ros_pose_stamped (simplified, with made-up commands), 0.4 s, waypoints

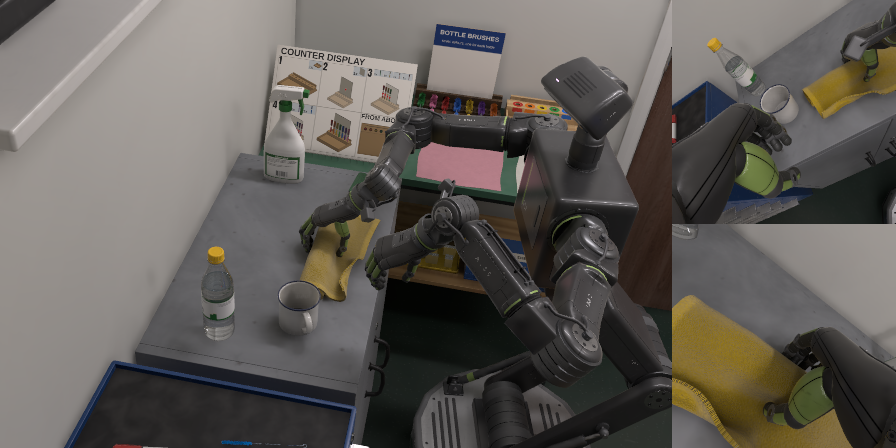R 554 11 21, 7 8 -99, 99 -12 6, 57, tips 15 11 124, 21 83 125, 4 83 125, -12 83 122, -28 85 109. L 414 250 170, -9 -13 -99, -99 14 7, 30, tips 15 -24 124, 21 -69 125, 4 -70 125, -13 -70 122, -27 -72 109. Camera 558 1366 1171, -2 -78 -62, -100 -3 6
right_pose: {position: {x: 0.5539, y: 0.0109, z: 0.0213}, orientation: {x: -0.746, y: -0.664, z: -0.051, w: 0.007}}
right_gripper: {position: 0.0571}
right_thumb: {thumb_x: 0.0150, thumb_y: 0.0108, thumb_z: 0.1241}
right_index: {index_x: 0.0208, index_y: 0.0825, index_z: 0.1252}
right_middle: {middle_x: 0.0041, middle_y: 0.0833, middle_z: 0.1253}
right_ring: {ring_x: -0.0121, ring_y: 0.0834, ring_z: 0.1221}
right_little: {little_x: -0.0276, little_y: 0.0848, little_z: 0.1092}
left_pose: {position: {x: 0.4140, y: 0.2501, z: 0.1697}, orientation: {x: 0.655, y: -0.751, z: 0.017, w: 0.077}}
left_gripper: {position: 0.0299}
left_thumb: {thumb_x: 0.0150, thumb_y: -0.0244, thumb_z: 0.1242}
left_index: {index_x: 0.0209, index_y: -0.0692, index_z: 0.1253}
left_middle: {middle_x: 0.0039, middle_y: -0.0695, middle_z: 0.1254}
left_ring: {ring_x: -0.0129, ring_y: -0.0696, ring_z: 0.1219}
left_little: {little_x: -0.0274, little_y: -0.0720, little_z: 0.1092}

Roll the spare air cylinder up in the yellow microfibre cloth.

right_gripper: {position: 0.0194}
right_thumb: {thumb_x: 0.0149, thumb_y: 0.0285, thumb_z: 0.1244}
right_index: {index_x: 0.0209, index_y: 0.0613, index_z: 0.1255}
right_middle: {middle_x: 0.0041, middle_y: 0.0615, middle_z: 0.1255}
right_ring: {ring_x: -0.0121, ring_y: 0.0606, ring_z: 0.1216}
right_little: {little_x: -0.0276, little_y: 0.0625, little_z: 0.1093}
left_pose: {position: {x: 0.4139, y: 0.2502, z: 0.1697}, orientation: {x: 0.655, y: -0.751, z: 0.018, w: 0.077}}
left_thumb: {thumb_x: 0.0148, thumb_y: -0.0241, thumb_z: 0.1241}
left_middle: {middle_x: 0.0038, middle_y: -0.0695, middle_z: 0.1247}
left_little: {little_x: -0.0274, little_y: -0.0721, little_z: 0.1092}
